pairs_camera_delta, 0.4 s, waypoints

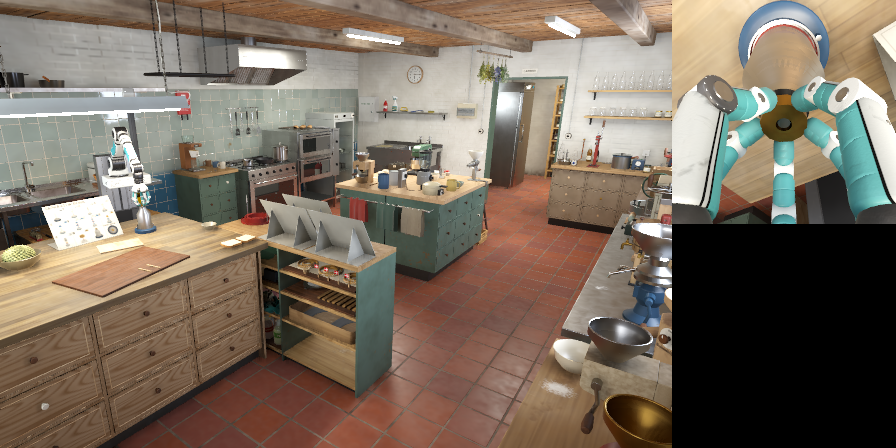R -1388 -146 3089, 0 96 30, -82 -17 55, 31, tips 0 -23 146, 22 -7 146, 14 19 146, -15 20 146, -23 -8 146. Base. Camera 975, 0 -96 -30

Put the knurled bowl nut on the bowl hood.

position x=-1 y=+1 z=+1 rotation rx=+0.1 ry=+0.2 rz=+0.1 grip=-13 thumb thumb_x=+0 thumb_y=-1 thumb_z=+0 index index_x=+1 index_y=+0 index_z=+0 middle middle_x=+0 middle_y=+1 middle_z=+0 ring ring_x=-1 ring_y=+0 ring_z=+0 little little_x=-1 little_y=+0 little_z=+0 | base forward=+0 left=-1 turn_left=+0.0
